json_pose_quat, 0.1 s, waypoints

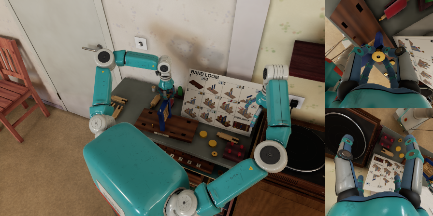R 525 -248 358, 0 0 -100, 1 100 0, 126, tips 0 -73 123, 72 0 123, 0 72 123, -72 0 123. L 452 253 205, -1 0 -100, 84 54 0, 25, tips 0 18 123, 19 0 123, 0 -20 123, -19 0 123. Base. Camera -191 -486 1125, 44 54 -72, 72 -69 -8
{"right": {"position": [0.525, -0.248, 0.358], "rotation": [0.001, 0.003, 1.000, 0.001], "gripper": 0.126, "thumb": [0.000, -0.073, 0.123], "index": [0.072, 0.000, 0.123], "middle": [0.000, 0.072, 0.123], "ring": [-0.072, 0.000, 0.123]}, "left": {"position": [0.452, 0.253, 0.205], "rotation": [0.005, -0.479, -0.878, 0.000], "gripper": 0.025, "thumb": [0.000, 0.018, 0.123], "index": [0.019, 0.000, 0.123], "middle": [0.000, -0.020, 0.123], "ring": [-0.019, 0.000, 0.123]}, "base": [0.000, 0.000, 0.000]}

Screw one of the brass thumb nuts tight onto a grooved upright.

{"right": {"position": [0.525, -0.248, 0.359], "rotation": [0.000, 0.000, 1.000, 0.000]}, "left": {"position": [0.451, 0.253, 0.205], "rotation": [0.001, -0.755, -0.656, 0.001], "gripper": 0.010, "thumb": [0.000, 0.011, 0.120], "index": [0.009, 0.000, 0.119], "middle": [0.000, -0.009, 0.119], "ring": [-0.011, 0.000, 0.119]}}
